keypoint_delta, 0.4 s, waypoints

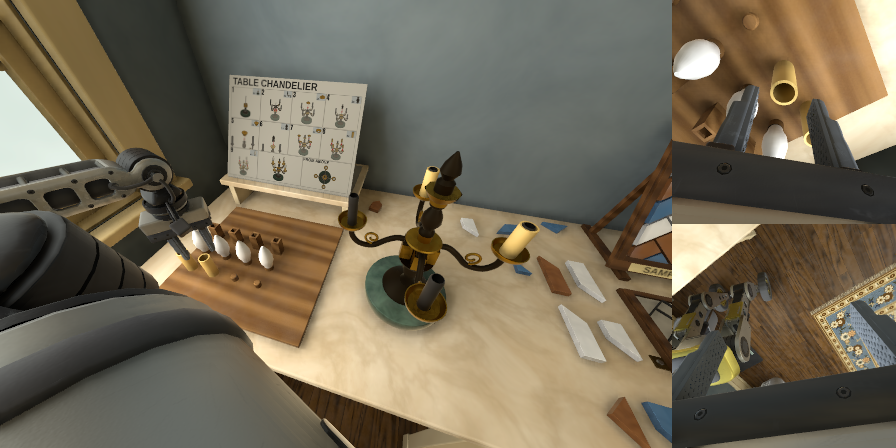R 439 70 -145, 0 100 0, 80 0 -60, 110. L -320 403 336, 0 100 0, -88 0 -47, 44. Base. Head 36 44. Camera 511, 0 69 72, 100 0 0

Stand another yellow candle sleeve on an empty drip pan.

R500500500 L501566499496499503496500503 B500500500
